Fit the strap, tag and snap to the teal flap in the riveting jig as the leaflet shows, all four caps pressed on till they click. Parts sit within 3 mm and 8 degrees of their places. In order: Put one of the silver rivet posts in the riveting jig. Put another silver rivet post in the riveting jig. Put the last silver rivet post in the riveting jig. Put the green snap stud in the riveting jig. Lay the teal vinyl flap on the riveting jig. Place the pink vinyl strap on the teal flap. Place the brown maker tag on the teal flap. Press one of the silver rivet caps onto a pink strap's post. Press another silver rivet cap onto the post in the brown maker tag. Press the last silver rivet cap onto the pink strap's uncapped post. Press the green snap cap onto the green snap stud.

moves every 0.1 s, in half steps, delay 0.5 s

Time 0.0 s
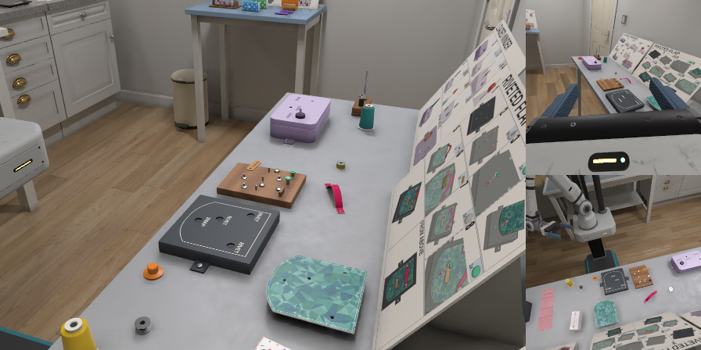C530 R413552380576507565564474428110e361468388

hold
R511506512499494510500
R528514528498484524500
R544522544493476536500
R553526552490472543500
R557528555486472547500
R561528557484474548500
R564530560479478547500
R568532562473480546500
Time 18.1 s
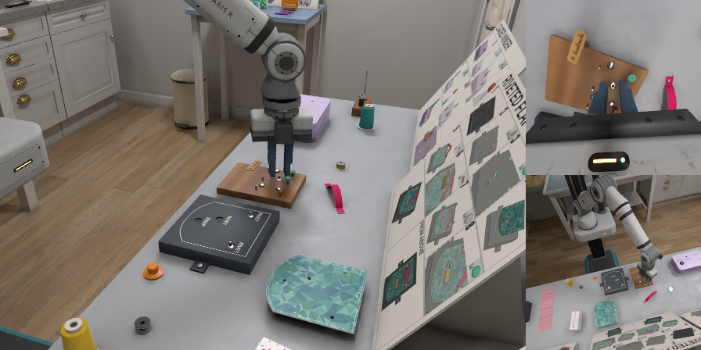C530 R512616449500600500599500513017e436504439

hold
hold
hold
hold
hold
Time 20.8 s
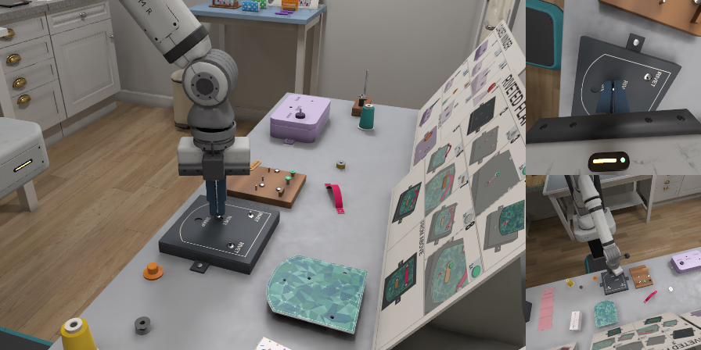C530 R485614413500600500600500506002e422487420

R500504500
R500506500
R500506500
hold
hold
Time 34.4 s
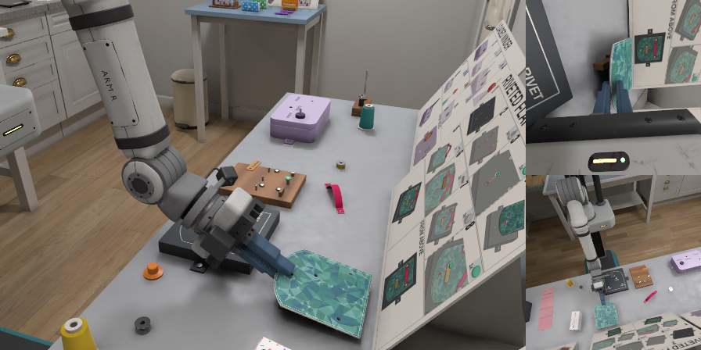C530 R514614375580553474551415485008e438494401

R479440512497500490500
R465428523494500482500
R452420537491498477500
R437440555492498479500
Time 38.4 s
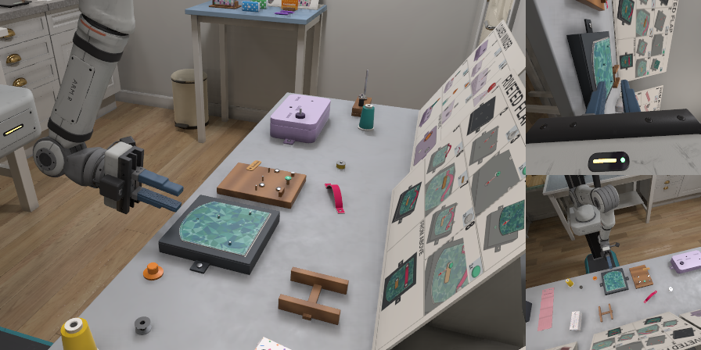C530 R470607414593520470519402495022e448508434

R524434509521506541511
R550450519525502543500
R578476527526496545500
R599496535527490547500
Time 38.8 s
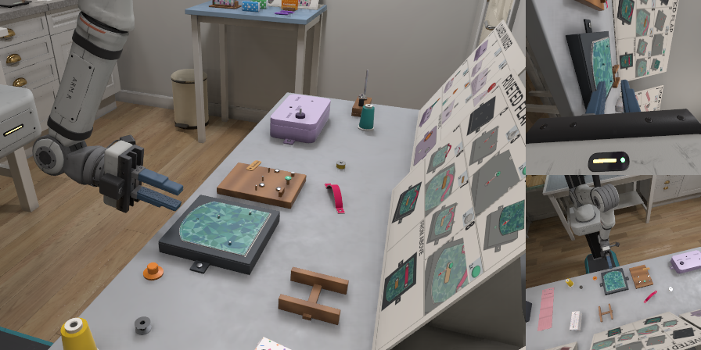C530 R470604414592526470525404492022e443495434

R605504539528486549500
R602502540528484549500
R594500538527480547500
R591500538526476545500
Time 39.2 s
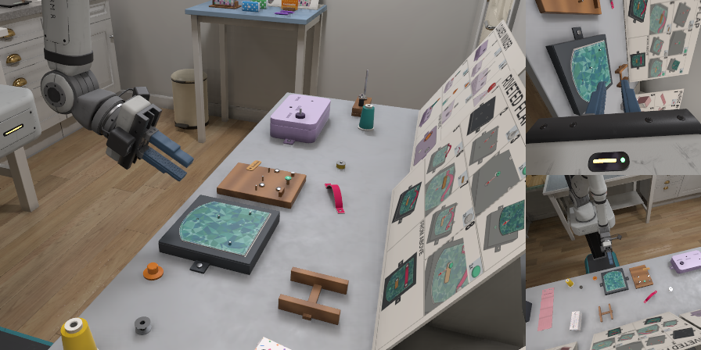C530 R477593416579555473551416480031e421466431

R591500538526472545500
R594496543528468544500
R594496543527464542500
R588498537525464539500
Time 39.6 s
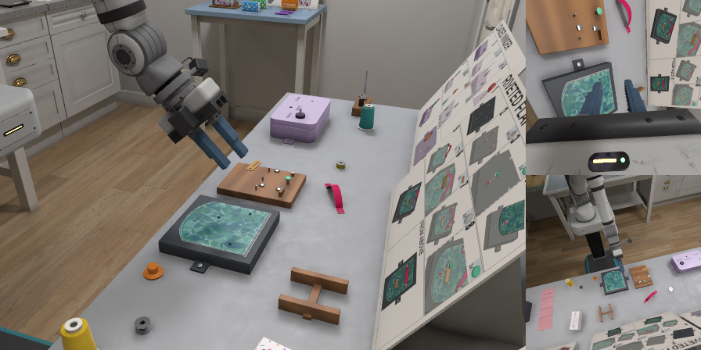C530 R498593424558581491577442473033e419465428

R581498532522464531500
R573498530520464523500
R563510526516466516500
R554528522511470512500
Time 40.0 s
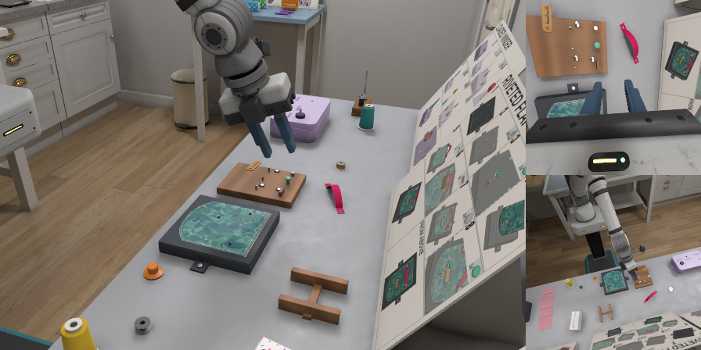C530 R516593431530594515595473482033e431477425

R537550516508478509500
R518564508
R506568503
R501560502502500499500
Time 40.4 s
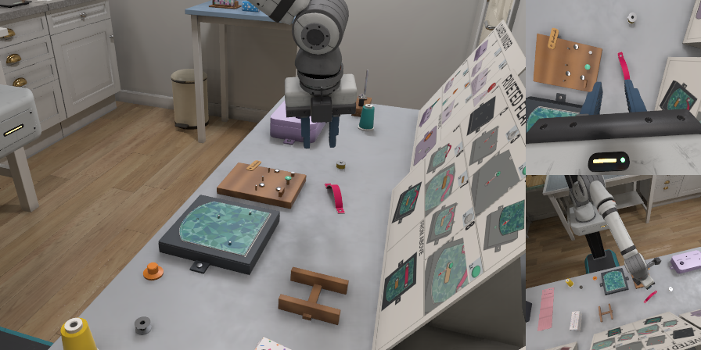C530 R532592437504595532600495504033e446503423

R500544500
R500522500
hold
hold
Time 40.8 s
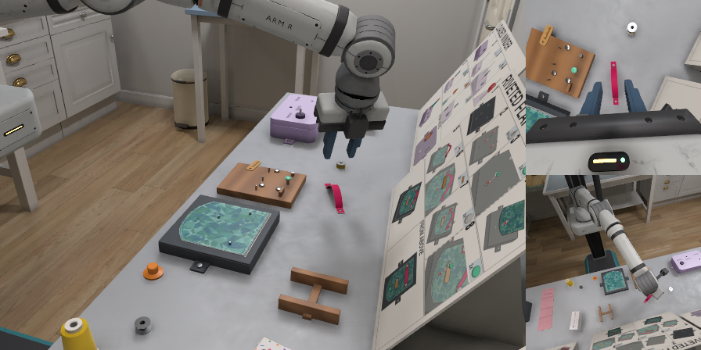C530 R539603439494593536599500516033e452525423

hold
R500516496500502500500
R498530492500504500500
R498538492
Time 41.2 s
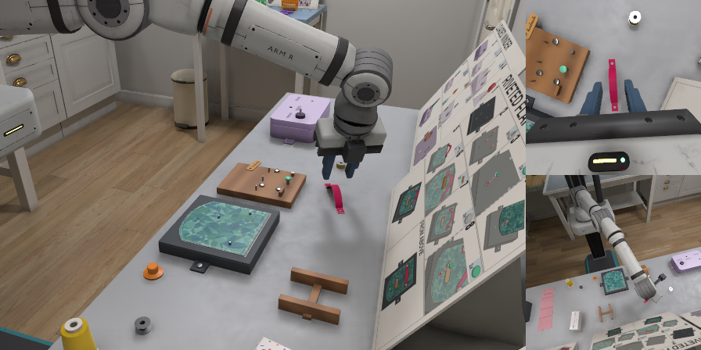C530 R539610439494593537599500517033e453529423

R500532496
R499520498
hold
R500498500
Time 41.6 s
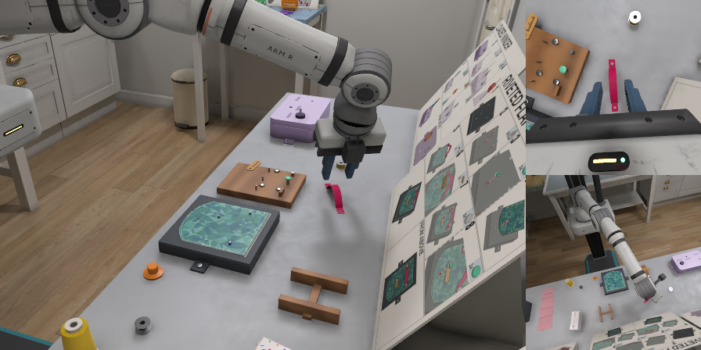C530 R539612439494593537599500516033e453531423

R500498500500502500476
hold
R500500500500500500500
hold
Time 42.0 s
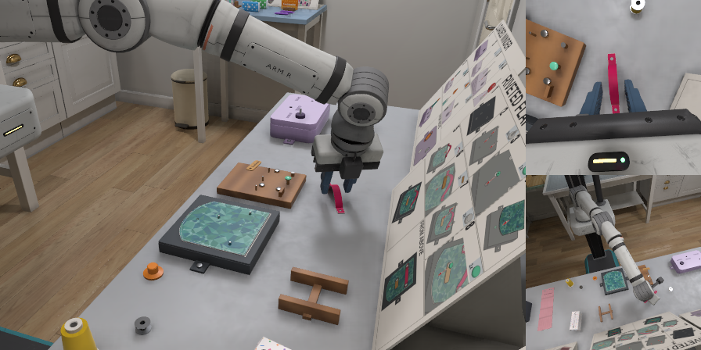C530 R538618438494593537599500515033e453534422

hold
hold
R500500500500500500496
hold
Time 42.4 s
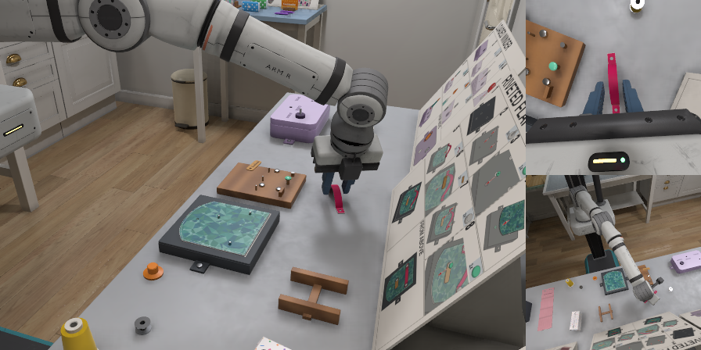C530 R538618438495593537599500514018e453534422

hold
hold
hold
R498484501
R498466501499502498500
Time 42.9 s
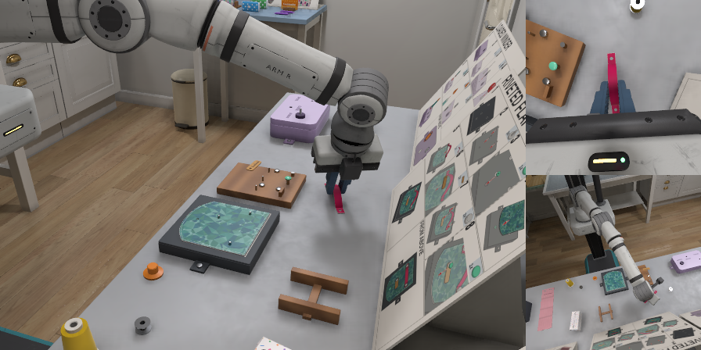C530 R538618438495593537599500514013e453534422

R499442498501504495500
R491432492502506492500
R465444472502512496500
R437468451504518502500
R419488440504522507500
R417496437503522505500
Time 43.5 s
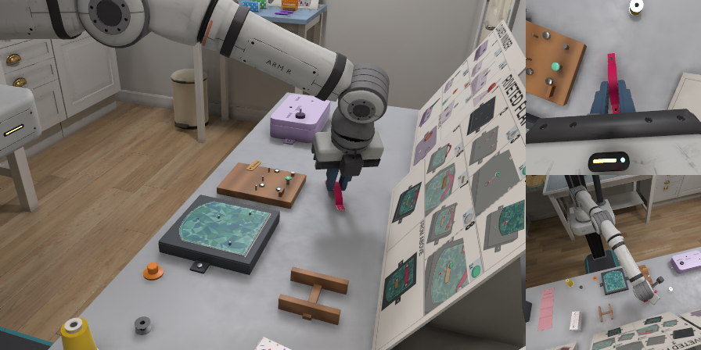C530 R538614438496593537599499514013e453527422

R416500438500522504500
R416500435499524503500
R416500435498524504500
R418500434497524502500
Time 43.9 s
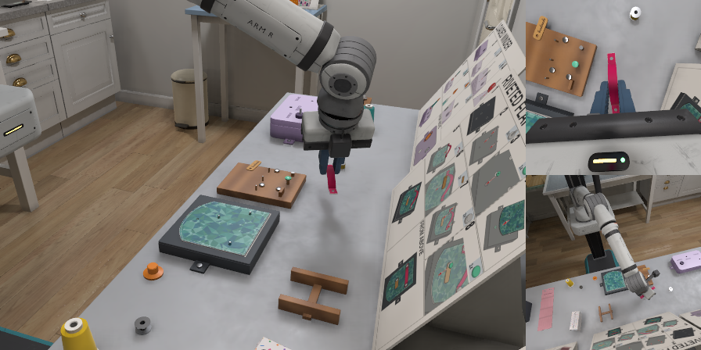C530 R530604431501592539600497504013e446505417

R419502436496524500500
R425506442496522500500
R446520459498516504500
R471532478499508505500
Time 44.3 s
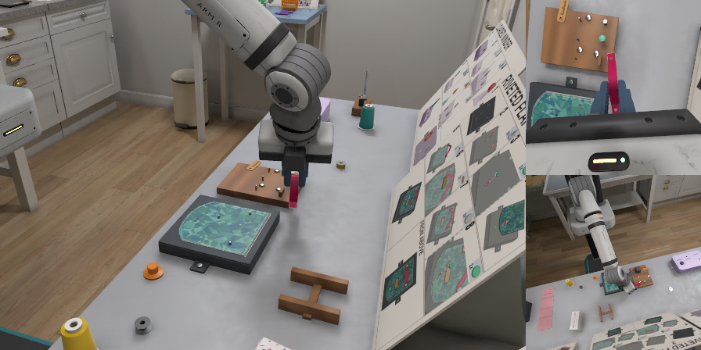C530 R513604419506592539599499487013e438490410

R491526492
R496510498
hold
hold
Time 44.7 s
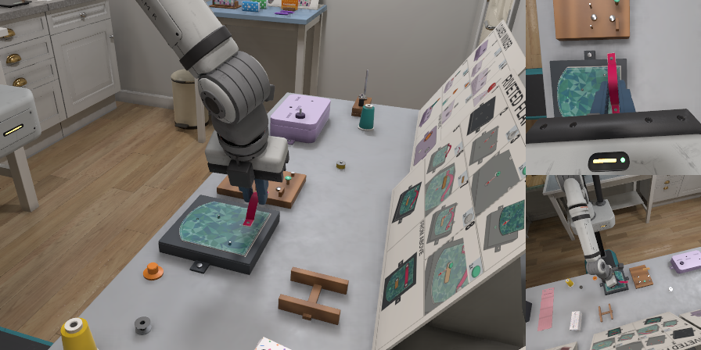C530 R498605407512593536596499472013e431482404

R500500500500502500500
R500500500
hold
R500500500
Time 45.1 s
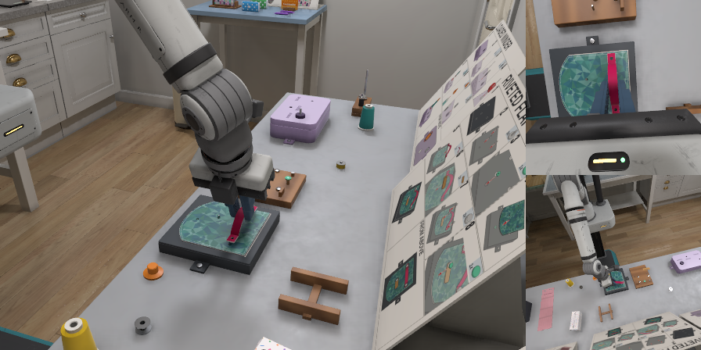C530 R495609405510593535595501470013e432483403

R496502498499500498500
R496504498
hold
R500506500
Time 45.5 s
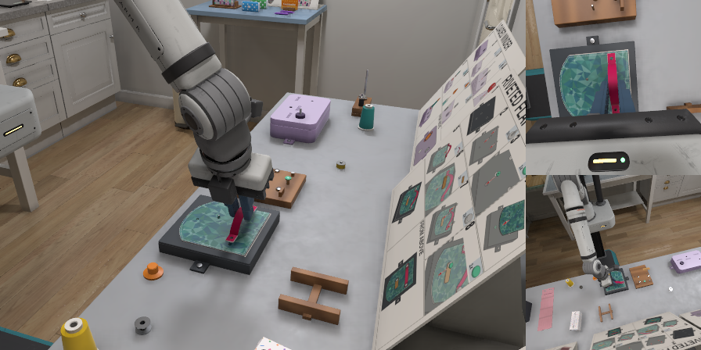C530 R495609405511593535595501469013e432483403

R500512500
R500514500
hold
hold
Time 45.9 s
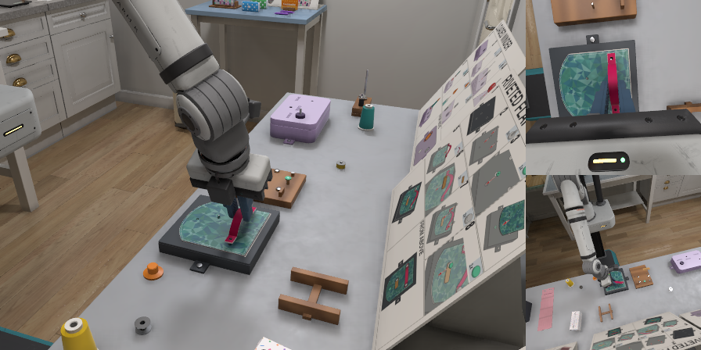C530 R495609404511593535595500469013e432483403

R500502500500500500514
R500502500500500500510
hold
hold
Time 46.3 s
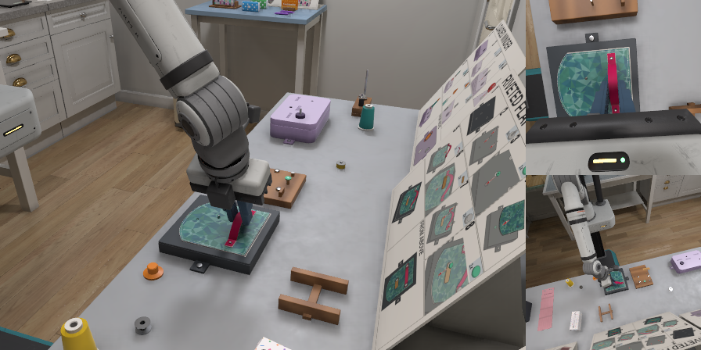C530 R495611404511593535595500469013e432484402

hold
hold
hold
hold
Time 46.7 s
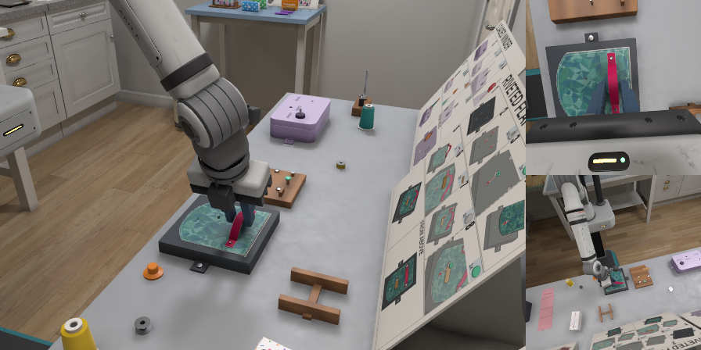C530 R495612404511593535595500469026e433484402

R498484501
R499472505498502501500
R498476533497502506500
R500492564493502511500
R504500590488502516500
R504500599484504516500
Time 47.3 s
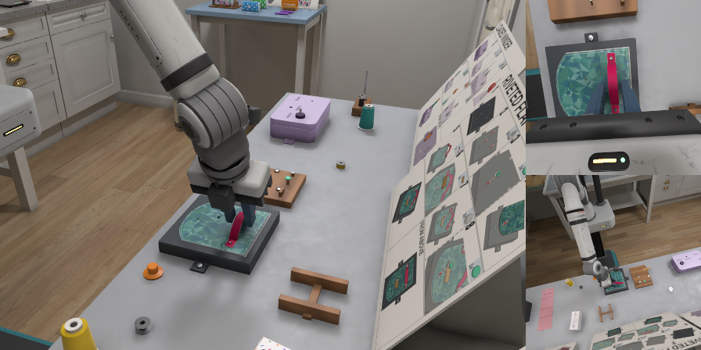C530 R495612404511593535595500469023e432484403

R503498602483504514500
R503500602483504510500
R503500602483506507500
R503500602481506504500
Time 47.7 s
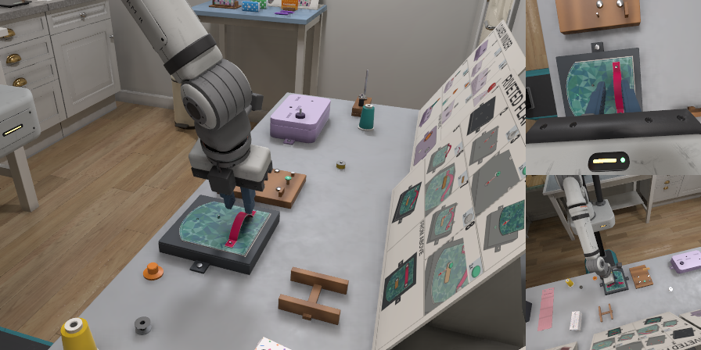C530 R495608413507595531595504468023e432481411

R506498603482506501500
R508500602481506499500
R506504594485506497500
R503512581486506496500
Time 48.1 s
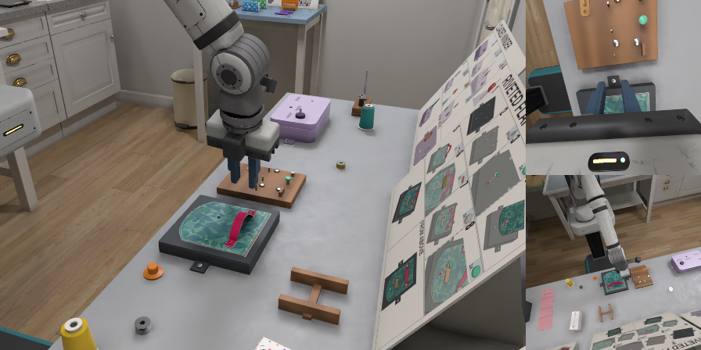C530 R496608433499598519593508464023e434481427

R503524554492504498500
R502532527496502500500
R501526506498502501500
hold
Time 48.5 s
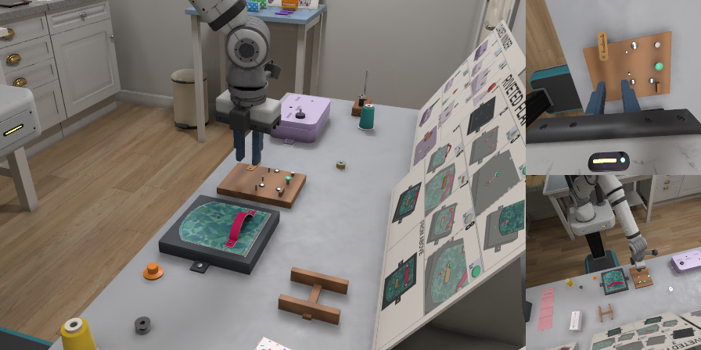C530 R497608453499600506591503460023e434482442

R498500501500500500500
hold
hold
R506502499500498500500
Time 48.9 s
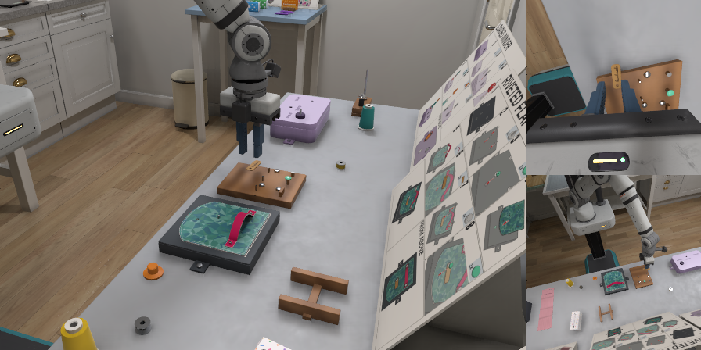C530 R498613463500600500590500457023e435486448

R511508498
R508516498
R504520500
R500520500
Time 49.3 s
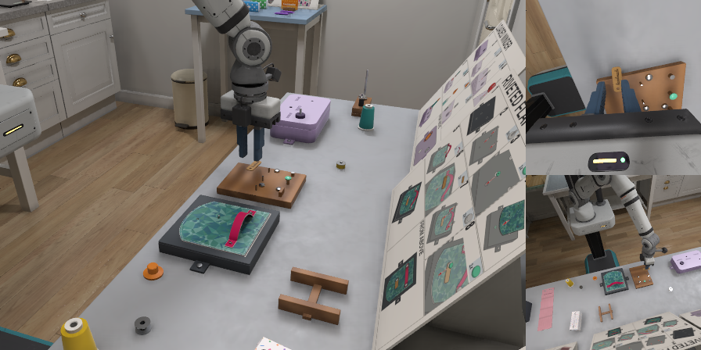C530 R498614463500600500590500457023e435486448

R500514500
R500508500
hold
hold
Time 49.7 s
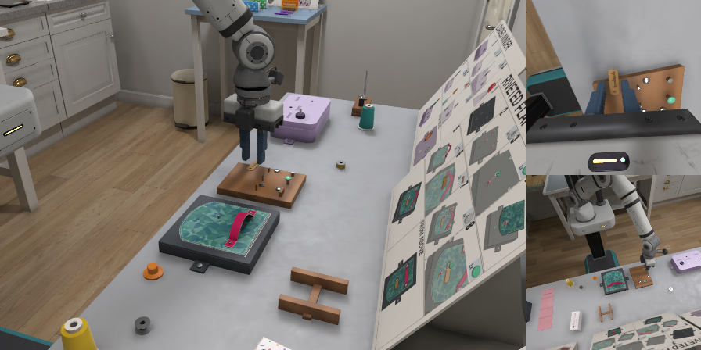C530 R499616463500600500591500458023e437489448

R500500500500500500488
hold
hold
hold
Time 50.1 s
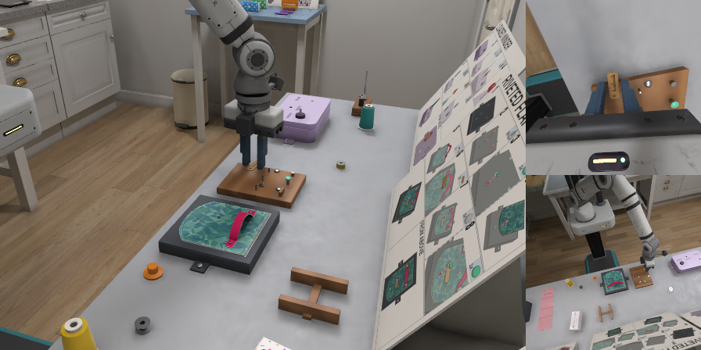C530 R499618463500600500591500458023e438490448

hold
hold
R500500500500500500496
hold
hold
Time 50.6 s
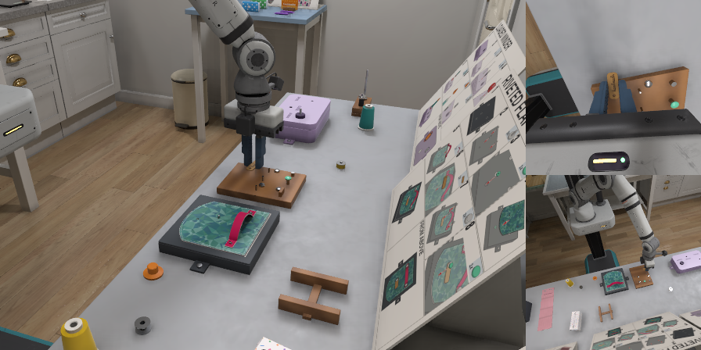C530 R499618463500600500591500458015e438490448

R498486501500496500500
R497470499500488500500
R498456497500462500500
R498454492500436500500
R494464478500418500500
R491476464499410498500
R484488449499408498500
R485494442499408498500
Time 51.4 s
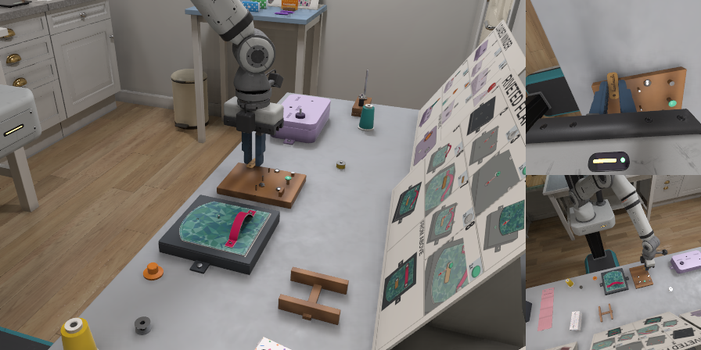C530 R499615463500600500593500463015e436487448

R484500440498408501500
R484500440498408501500
R481500439497408499500
R481500439499408498500
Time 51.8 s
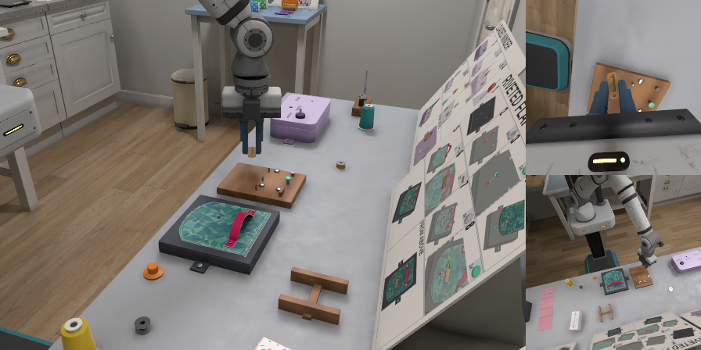C530 R498608457500600501598499520015e433482444

R483500438499408498500
R483500438498406501500
R484500440498406501500
R481500439497408499500
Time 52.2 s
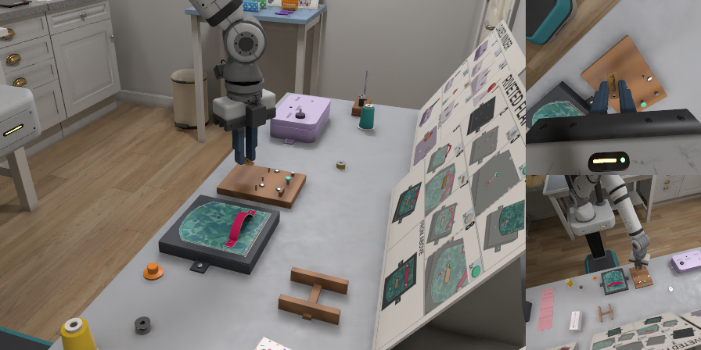C530 R494608445500600500566500575015e432479437

R483500438499408498500
R483498438499408498500
R484498440500408500500
R484500440497408499500
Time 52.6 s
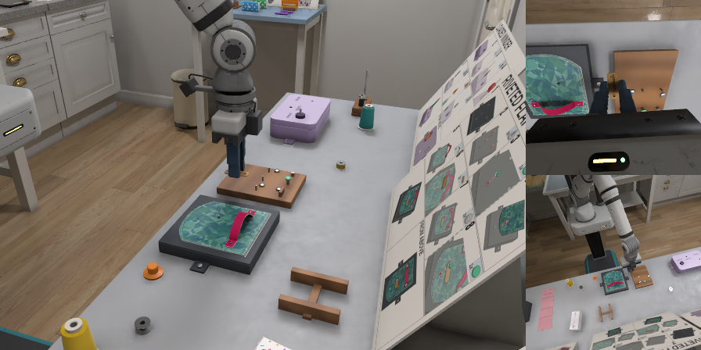C530 R491608433499600500508500600015e431477430

R482506441497410499500
R485514446497416499500
R489526460498440501500
R494536478500466500500
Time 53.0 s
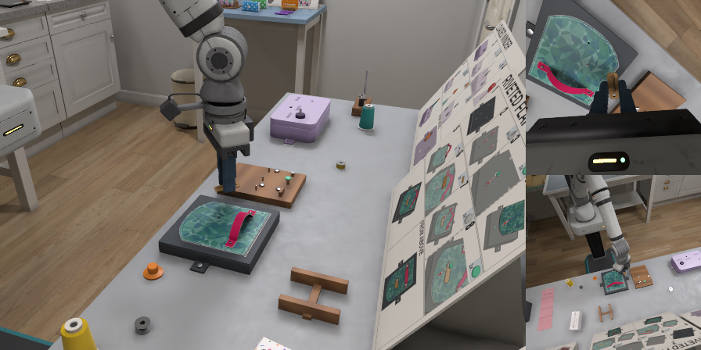C530 R488608421500600500447500585015e430475423

R498526492500486500500
R499512498
hold
hold
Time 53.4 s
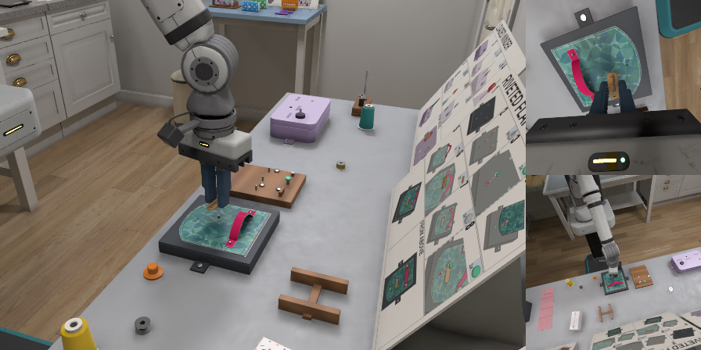C530 R484610409500600500408500539015e430476417

hold
hold
R501500502
R501506502
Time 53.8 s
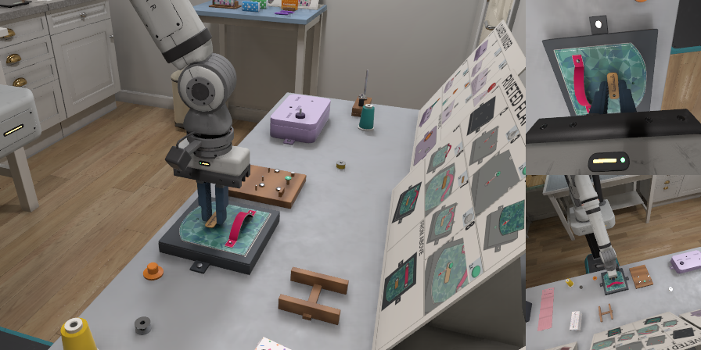C530 R484614408499600500405500530015e431479416

R501512502
R500510500
hold
hold
R498492501
